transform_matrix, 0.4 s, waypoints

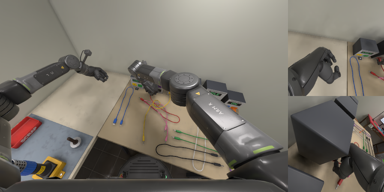R 545 -46 826, 5 5 -100, -32 -94 -7, 0, tips 15 38 107, 19 53 109, 7 45 63, -10 42 56, -22 42 51. L 582 244 912, -22 -63 -74, -94 -7 34, 5, tips 17 -33 106, 18 -61 107, 6 -43 74, -10 -40 66, -22 -39 59. Base. Head 0 50. Camera 83 4 1384, 62 0 -79, 0 -100 0
right matrix: 0.946 -0.320 0.048 0.545 -0.323 -0.945 0.055 -0.046 0.027 -0.067 -0.997 0.826; gripper: 0.000; thumb: 0.015 0.038 0.107; index: 0.019 0.053 0.109; middle: 0.007 0.045 0.063; ring: -0.010 0.042 0.056; little: -0.022 0.042 0.051
left matrix: 0.264 -0.938 -0.224 0.582 -0.771 -0.066 -0.634 0.244 0.580 0.340 -0.740 0.912; gripper: 0.005; thumb: 0.017 -0.033 0.106; index: 0.018 -0.061 0.107; middle: 0.006 -0.043 0.074; ring: -0.010 -0.040 0.066; little: -0.022 -0.039 0.059
base: 0.000 0.000 0.000
head: 0.001 0.873

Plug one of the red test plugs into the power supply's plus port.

right matrix: 0.946 -0.320 0.055 0.556 -0.323 -0.945 0.052 -0.051 0.035 -0.067 -0.997 0.827; thumb: 0.019 0.052 0.098; index: 0.022 0.038 0.099; ring: -0.011 0.042 0.057; little: -0.022 0.042 0.050
left matrix: 0.265 -0.938 -0.225 0.582 -0.771 -0.066 -0.634 0.244 0.580 0.342 -0.740 0.913; thumb: 0.018 -0.033 0.106; index: 0.018 -0.062 0.107; middle: 0.005 -0.043 0.074; little: -0.021 -0.039 0.060
base: 0.000 0.000 0.001
